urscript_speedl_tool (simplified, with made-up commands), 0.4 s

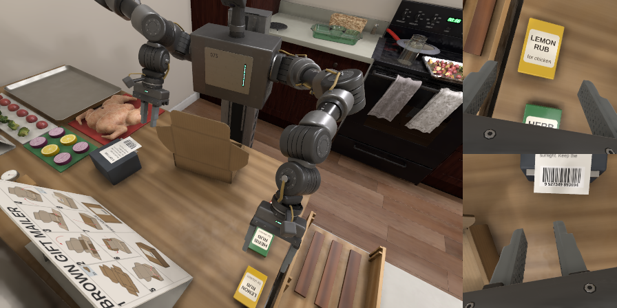R -256 498 632, -18 92 -35, -90 -1 43, 30. L 116 554 210, -25 85 -46, -88 0 47, 88. Base. Camera 642, 5 71 70, 100 -6 0

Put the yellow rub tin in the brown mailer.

right: speedl(in_tool([0.000, 0.000, 0.000, 0.00, 0.00, 0.00]), a=5)
right: rq_move(186)
left: speedl(in_tool([0.037, -0.008, 0.030, 0.00, 0.06, 0.02]), a=5)
left: rq_move(51)
set_base([0.000, 0.000, 0.000])
